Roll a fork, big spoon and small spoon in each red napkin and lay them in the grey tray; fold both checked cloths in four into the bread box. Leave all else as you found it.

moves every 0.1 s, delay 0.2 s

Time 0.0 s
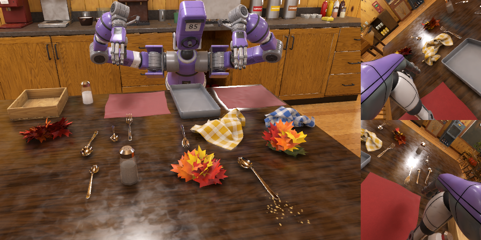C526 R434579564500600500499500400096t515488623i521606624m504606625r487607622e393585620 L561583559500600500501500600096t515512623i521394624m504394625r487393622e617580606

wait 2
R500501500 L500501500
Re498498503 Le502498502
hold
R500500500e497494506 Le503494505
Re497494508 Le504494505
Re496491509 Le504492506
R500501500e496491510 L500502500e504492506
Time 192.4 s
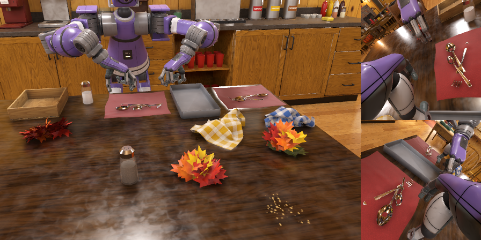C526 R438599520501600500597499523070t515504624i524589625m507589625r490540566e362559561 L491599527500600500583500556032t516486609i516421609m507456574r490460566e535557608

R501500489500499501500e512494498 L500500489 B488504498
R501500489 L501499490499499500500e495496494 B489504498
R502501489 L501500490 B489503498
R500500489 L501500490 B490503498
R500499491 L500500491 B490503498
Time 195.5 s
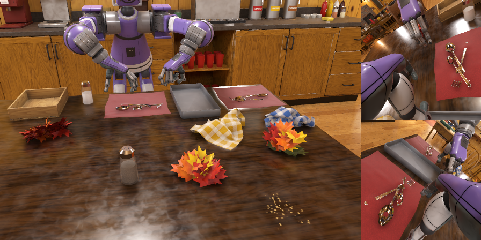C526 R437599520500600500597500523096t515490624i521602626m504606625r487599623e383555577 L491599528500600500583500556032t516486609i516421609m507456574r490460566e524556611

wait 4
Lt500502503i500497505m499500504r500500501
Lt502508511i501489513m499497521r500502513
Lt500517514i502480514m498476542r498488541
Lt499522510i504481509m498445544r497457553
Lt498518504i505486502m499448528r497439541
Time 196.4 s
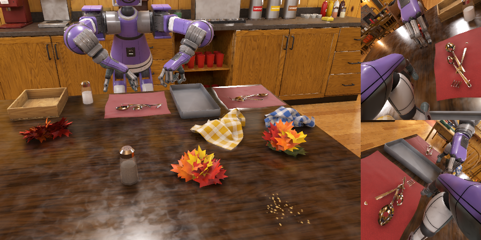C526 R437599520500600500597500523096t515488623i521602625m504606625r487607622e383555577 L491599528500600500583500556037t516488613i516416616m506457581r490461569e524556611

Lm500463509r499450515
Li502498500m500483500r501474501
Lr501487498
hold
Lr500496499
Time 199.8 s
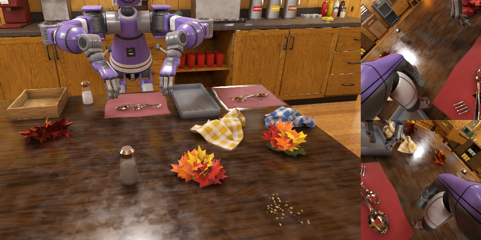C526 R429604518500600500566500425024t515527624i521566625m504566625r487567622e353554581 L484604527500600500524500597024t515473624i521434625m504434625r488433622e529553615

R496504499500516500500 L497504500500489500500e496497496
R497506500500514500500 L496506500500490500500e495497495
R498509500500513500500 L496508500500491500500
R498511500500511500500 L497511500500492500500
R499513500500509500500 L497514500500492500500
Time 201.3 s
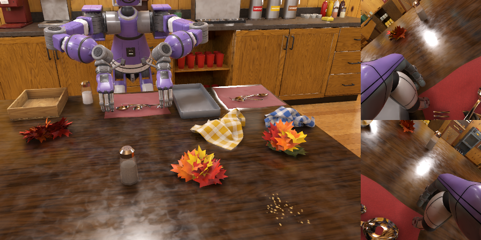C526 R426619518500600500517500402023t515528624i521566625m504566625r487567622e357559580 L479618527500600500483500599024t515473624i521434625m504434625r488433622e522558609

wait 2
R500502501 L500501500
R500503501 L500503500
R500505500 L500505500
R500505500 L500506501
R500506501 L500506501
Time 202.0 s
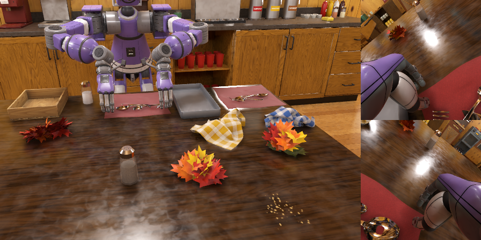C526 R426619518500600500517500402023t515528624i521566625m504566625r487567622e357559580 L479619527500600500483500599024t515473624i521434625m504434625r488433622e522559609

R500506501 L500506501
R500506501 L500506501
R500506500 L500506501
R500506500 L500506500
R500506500 L500505500
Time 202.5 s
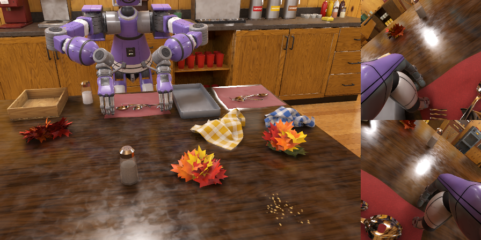C526 R426622518500600500517500401023t515528624i521566625m504566625r487567622e357560580 L479622527500600500483500599024t515473624i521434625m504434625r488433622e522561610

R500505500 L499505500
R500504500 L499504500
R500503500 L500503500
L500502500
R500501500 Le500498500
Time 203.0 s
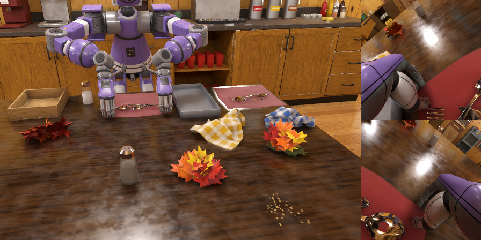C526 R426625518500600500517500401023t515528624i521566625m504566625r487567622e358562580 L479625527500600500483500599024t515473624i521434625m504434625r488433622e522562610

L500501500
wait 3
Ri501501500
hold
R500501500 L500501500
R500502500 L500502500
R500503500
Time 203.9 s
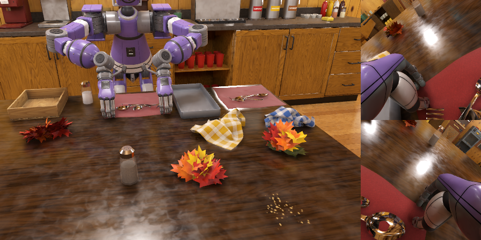C526 R426626518500600500517500401024t515528624i521566625m504566625r487567622e358562580 L479626527500600500483500599024t515473624i521434625m504434625r488433622e522562609

R500504500r500499500 L500503500r500501500
Rt500503500i500499500r500495500 Lt500497499i500501500r500504500
R500504501t501509498i499496499m500498499r500494500 L500504501t501489498i500505499m500502500r500505500
Rt501516496i499492498m500496499 Lt501482495i500509498m500504499
R499503501t502520493i499489497m500494498 L500504502t501481494i499510497m500505498
R499503502m500495499r500498500 L500503502i499508498m500505499r500502500
Rt501508497i500494498m500496499r500498500 L500502502t501493498
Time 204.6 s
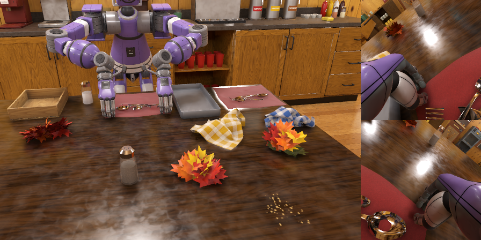C526 R426626519500600500517500402008t516539622i521561624m505563624r487562622e358562580 L479626527500600500483500599007t516460621i521440624m504437624r488438622e522562610

R499502501i500496499r500498500 L500502502t499513506i501497503m500501503r499500500
R499502501t501505499i500495499m500498500r500498500 L500502502t499510505i501496502m500497502r500502500
Rt499488505i500503502m499500502r500500499 Lt500501501i500501500m500500501r500504500
R500502501t499487505i500504502m499503502r500499500 L500504501t500501501i500498501r500503500
Rt500495502i500503501m500502501r500498500 L500504501t500495499i500502500m500502500r500503500
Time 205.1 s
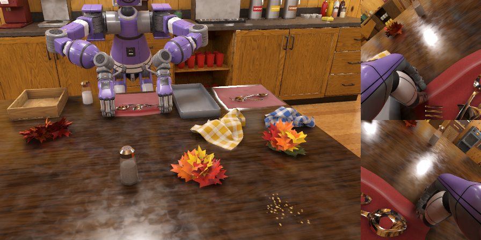C526 R426626519500600500517500402000t516547619i521557623m505558623r487559622e357563581 L479626528500600500483500599007t515462623i521442624m504439625r488440622e522562610

R500503502t501509498i500498500m500499500 L500504502t501490496i500506498m500503499
Rt502516494i500493498m500496499 L500504502t502483493i500509497m500505498r500502500
R500503502 L500503502
Rt501511495i500493497m500497499r500498500 L500503502
R500500500500500500500 L500500500500500500500t500508504i500498502m500498503r500504500
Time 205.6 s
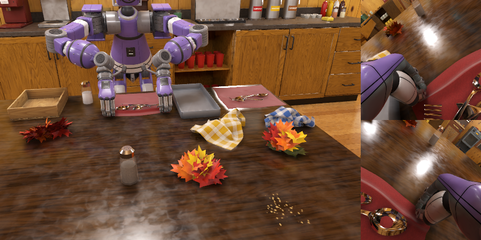C526 R426626520500600500517500401000t516547621i521556624m504556623r487557622e357562581 L479626529500600500483500599000t515454621i521445624m504444623r488444622e523562610

R500500499 Lt500506504i500501502m500500503r500506500
L500501499t500504503i500502501m500502502r500506500
Ri499492498m500499500 Lt500498501i500504500m500505500r500505499
Lt500495500i500505500m500505500
Rt499490504i500504501m500503502r500499500 Li500505500m500505500
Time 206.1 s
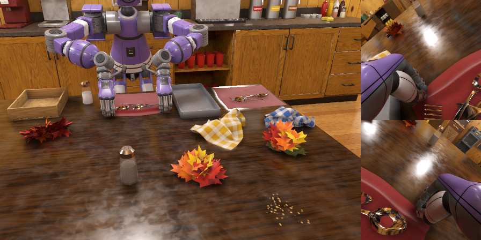C526 R426626520500600499517499401000t516548620i521557624m504555623r487555622e357563581 L479626528500600499483501599000t515459624i521446625m504446625r488451622e523562610

Rt500494504i500499501m500499502r500495500 Lt500495500i500506499m500505500
Rm500498502r500495500 Lt501493498i499506498m500502499
Rt500501501m500496501r500495500 Lt502484494i498511496m500504498
Rt500503500i500496500m500495500r500496500 Lt503474489i498516493m501507496
Rt500504500i500495500m500495500r500497500
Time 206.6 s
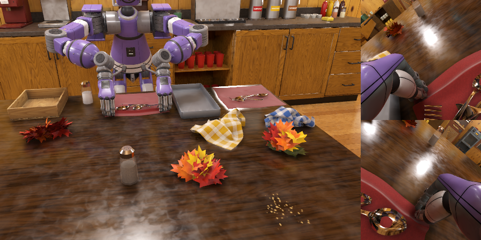C526 R426626520500600499517499401000t515542624i521556625m504554625r487551622e357562581 L479625528500600500483500599000t514458626i521449626m504451625r488453621e523562610

R500502500m500495500 Lt504475490
Rt500504500i500494499m500496500
Ri500494498
Rt501506498i500495499m500497499
Rt502517494i499489496m501494497
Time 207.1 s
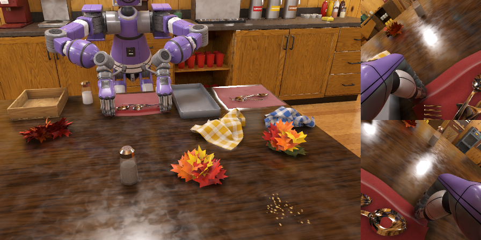C526 R426625520500600499517499402000t515542625i521553626m504549626r487547622e357562581 L479626529500600500483500599000t513456625i518448626m505451625r488453621e523562610

R500502500i499490496m501495497r500501500 L501501500t504477491m500506497r500499500
R500500500t501506498i500498499m500504500r500507501 L501499500t503490496i502507497m499498499r499493501
R500497500t500490500i500510501m500513501r500513501 L501496500t502508499i503492499m499490500r499483502
R500492500t500484500i500514501m500516501r500515500 L501492500t502517500i502486500m500485501r500482500
R500488500i500512500m500511499 L500488500t502514500i501487501m500488501r501486500
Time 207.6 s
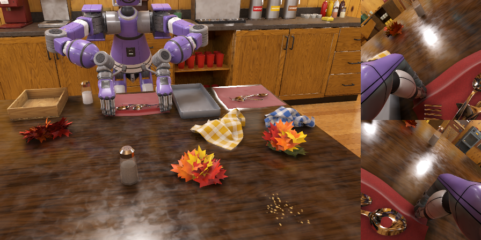C526 R426625520500600500517500401000t515544625i521553626m504550626r487551622e357562581 L479625529500600500483500599000t514456625i519448626m504450625r487449622e523562610

R500487500t500489499i500508499m500509499r500508499 L499487500t500512500i501490500m500490500r501494499
R499488501r500506500 L497488499
R497490503r500504500 L492491500
R496493504499500500500t500499500 L486494501499500500500
R494496506498500499500 L481496501498500499500
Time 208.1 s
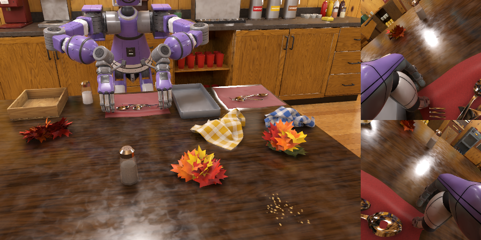C526 R426619520500600499517499401025t515527624i521567626m504567625r487567622e356560581 L478619528500600500483500599025t515473624i521433625m504433625r488432622e523560610

R494498507497500499500 L479499501497500499500
R494500507 L479501502e491498493
R496504506499500500500 L484504502498500500500e493500495
R497507503499500500500 L490507500
R499511501 L495510500
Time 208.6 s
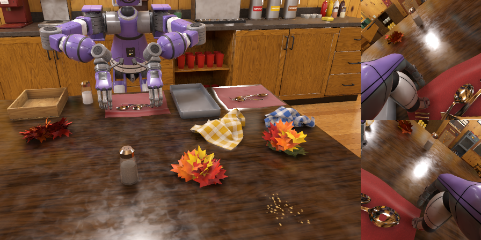C526 R423618523501600496517496402026t515526624i521567626m504567625r487568622e351560582 L468619529501600496483504598026t515473624i521432625m504433625r488432622e519559607

R500513500 L498512500
R500512500e501502500 L500512500
R500508501 L501509500
R500504500 L500505500
hold
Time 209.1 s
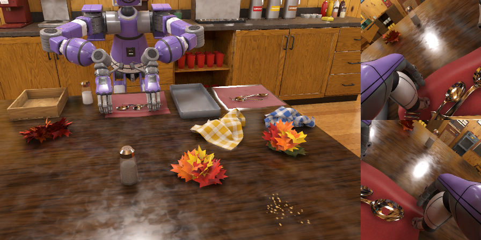C526 R422624524501600495517495402026t515526624i521567626m504567625r487568622e350562583 L466624529501600495483505598026t515473624i521432625m504433625r488432622e517562606

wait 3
R500501500 L501501500
R500502500 L500502500
R500503500 L500503500
R500504500 L500504500
R500504500 L500504500
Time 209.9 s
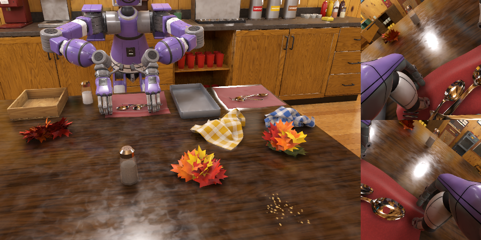C526 R423625524501600495517495402026t515526624i521567626m504567625r487568622e351562583 L467625529501600495483505598026t515473624i521432625m504433625r488432622e517563606

R500503500
L501505500
hold
hold
hold
R500504499 L501504500t501501500
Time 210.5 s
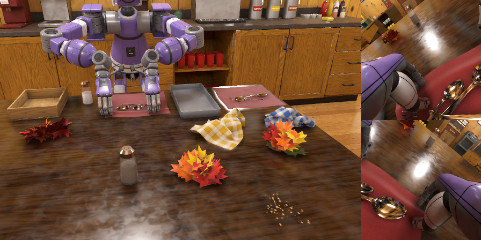C526 R423625524501600495517495402026t515527624i521567626m504567625r487568622e351563583 L466625529500600495483505598026t515473624i521432625m504433625r488432622e517563606

Rt501499501
hold
R499504500t501502500i500498500m500499500r500496500 L500504500t500500501r500503500
Rt501507499i500495499m500498500r500493500 Lt500493499i500503499m500502499r500505500
Rt501501500i500499500m500499500r500499500 Lt501486496i500507498m500504498
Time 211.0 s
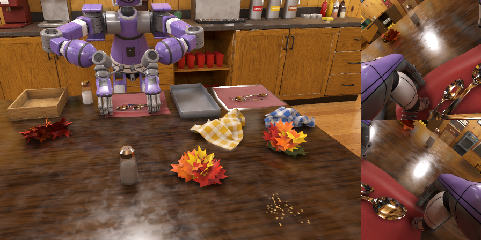C526 R423625524501600495517495402026t514526625i521567626m504567625r487568622e351563583 L466625529501600495483505598026t515473624i521432625m504433625r488433622e517563606

Lt502481494i499510497m500506498r500503500
Rt500501500i500499500m500499500r500499500 L501504499t501487496i499506499
Rt501506499i500496499m500498499r500495500 Lt501490497i500506499m500504500r500501500
Rt501511497i500493498m500497499 L500502500t500495499r500502500
Rm500497499r500497500 L500503500t500498500i500503500r500503500
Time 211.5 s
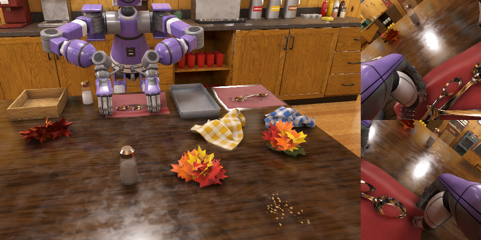C526 R423625524501600495517495402021t515529624i521564625m504566625r487564622e351563583 L466626529501600495483505598002t516457620i520441623m504439623r488438622e517564606

Rt500505499r500498500 L500504500t500502501i500501500r500503500
Rt500499500i500500501 Lt500504502i500499501m500500501r500503500
R500502499t500496502i500502501m500500501 Lt500505502i500498501
R500503499r500499500 Lt499506502i500497501
Rt499495502r500499500 Li500497501m500499501r500501500
R500504500r500498500 Lt499506502
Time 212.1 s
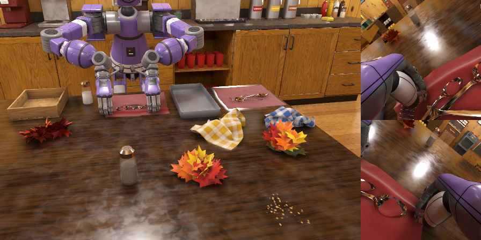C526 R422626524501600495517495402007t516538622i521558624m504562624r487559622e351563583 L466626529501600495483506598003t516459621i521442623m504440624r488442622e517564606

Rr500499500 Li500497501
Rt500495501i500501500r500502500 Lt499507502m500498501r500497500
Rt500496501r500501500 Lt499508503i500497502r500495500
Rt500501500i500499500m500499500 Lt499510503m500498502
Rt500505499i500496499m500498499r500499500 Lt499511503m500498501
Rt501507498i499495499m500497499 Lt499511503i501497501m500498501
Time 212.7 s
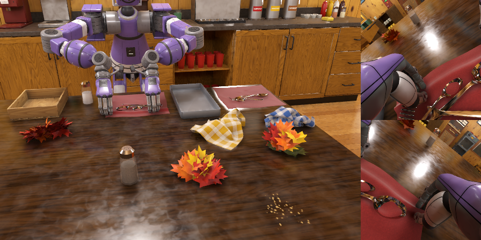C526 R423626524501600495517495402009t515537622i521561625m504562625r487559622e351563583 L466626529501600494483506598007t515461622i521440625m504439625r488439622e517564606

Rt501512496i499493498m500496499r500499500 Lt500503501i500501500m501500500r500505500
Ri499494498 L500505501t500498500i500504499m500502499r500507500
R499504500m500498500r500499500 Lt501495499i500505498m500503499
Rt501506498i500496499r500498500
R499504500t501509497i500494498m500497499 L501504500t501492497i500505498m500503499
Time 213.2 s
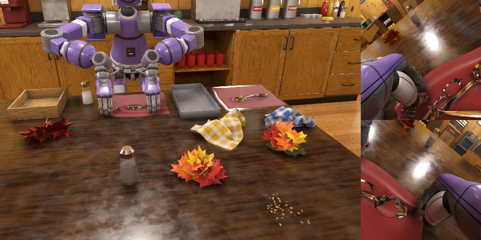C526 R423626524501600495517495402000t516543621i520557624m504559624r487558622e351563583 L466626529500600495483505598007t515462623i521442625m504439625r488443622e517564606

Ri500493498 Lt501489496i500505499m500503499
Rt502511496i500492498m500497499 Lt501488495i499506498m500504499
Rt502512495m501497499r500499500 L500503500t501489496i499506498
Ri500492497m501497499 L500504500t501489496m500503499r500501500
Rr500499500 Li500506498m500503499
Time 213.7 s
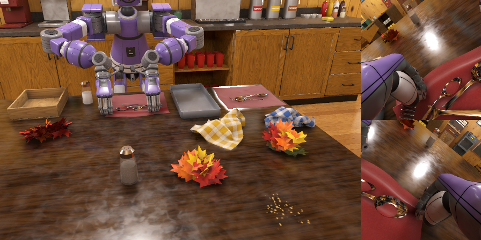C526 R423626524501600494517494402000t515543621i521556624m504557623r487556622e351563583 L466626529501600495483505598000t516455621i521446623m504443624r488445622e517564606

Rt502510496m500498500 Lt502491497r500502500
Ri499493498 Lt502493497i500506498
Rt502511495i499492497r500499500 L500505500t502490496i500508497m500503499
Rt502512495i499491497m500497499 Lm500504499
Lt502489495
L500504500
Rt502513495
Lm501503499
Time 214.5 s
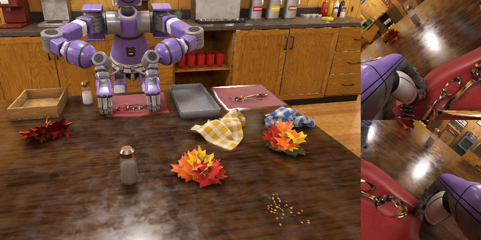C526 R423626524501600494517494402000t515544621i521556624m504555624r487554622e351563583 L466626529501600494483506598000t515455621i521446624m504445624r488447622e517564606

Lr500501500
Ri500490497m500497499r500499500 L500505501i499508497
hold
R500504500
Rt502514494 Lm500503499
Ri499490496r500499500
hold
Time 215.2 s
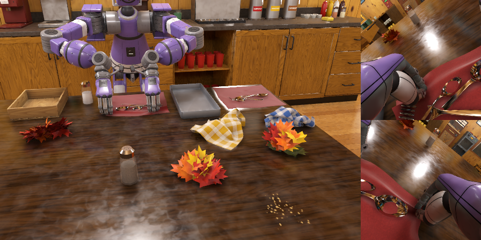C526 R423626524501600494517494402000t515544622i522555625m504555624r487553622e351563583 L466626529501600494483506598000t515454621i521446624m504445624r488448622e517564606

hold
R500503501 L501504500
R500502501 L501503500
R500500500 L501501500
R500498500m500496498 L500499500
R500496500 L500496500t502489496
R500494499 L500494500i499509497
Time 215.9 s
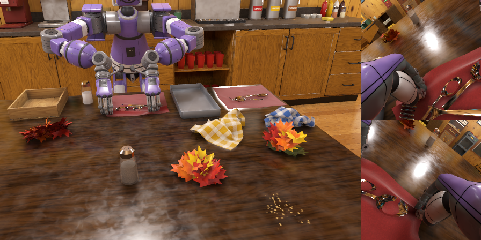C526 R423626524501600495517495402000t515544622i521556625m504555624r487552622e351563583 L466626529501600495483505598000t515454621i521446624m504446624r488448622e517564606

R500493499m500497499 L500494500
R500494500 L500494500m500502499r500501500
R500494500 L500494500t502489495i499511496
R500495500 L500494500m500503499
R500495500 L500495500t500507503i500500501m500498502r500502500
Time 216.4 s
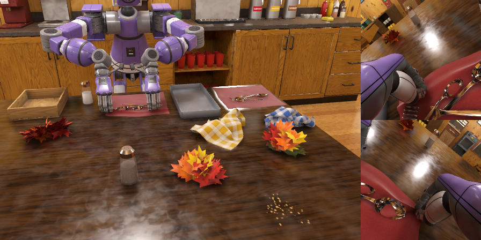C526 R423623524501600495517495402000t515544622i522556625m504554624r487552622e350562583 L467624529501600495483505598000t515453621i521445625m504447623r488448622e517563606

Lt500504503i500503500m500501502r500504500
Li500504500m500502502r499500500
R500500500 Lt501500500i500503499m499500500r500499500
L500500500t502490496i499508497m500503498
Lt501493498i499506498m500502499
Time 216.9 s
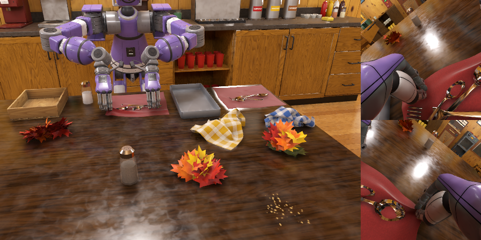C526 R423621524501600495517495402000t515544622i522556625m504554624r487552622e350561583 L467622529501600495483505598000t514458624i521447626m504447625r487451622e518562607

Lt501497499i500504499m500501500
Lt501498500
hold
hold
hold
hold
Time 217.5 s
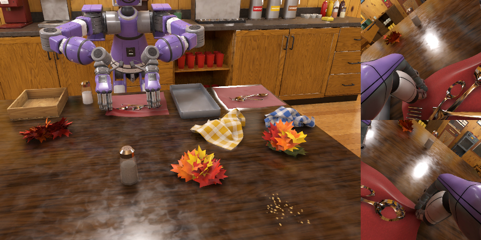C526 R423621524501600495517495402000t515544622i522556625m504554624r487552622e350561583 L467621529501600495483505598000t514457624i521448626m504448625r488450622e518562607

hold
hold
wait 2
R500499500 Lt501497499i500503499
R500498501
R500497501
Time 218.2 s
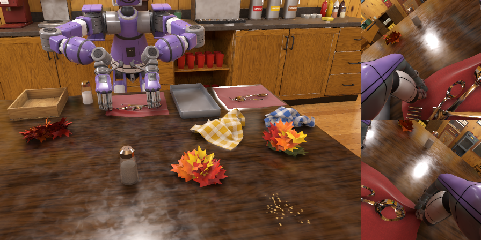C526 R423621524501600495517495402000t515544622i522556625m504554624r487552622e350561583 L467621529501600495483505598000t514457624i521448626m504448625r488450622e518562607

R499496501 Li499503499
R499494502
R499493502
R500493502
R500493502
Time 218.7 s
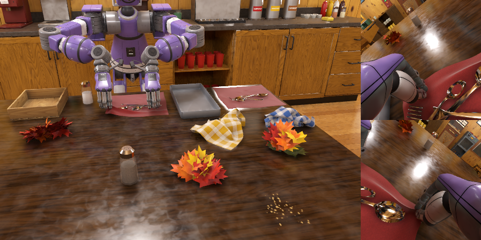C526 R422619525501600495517495402000t515544622i522556625m504554624r487552622e350560583 L467621529501600495483505598000t514457624i521448626m504448625r488450622e518562607

R500493503
R499493502
R499493502
R499493502
R500494502
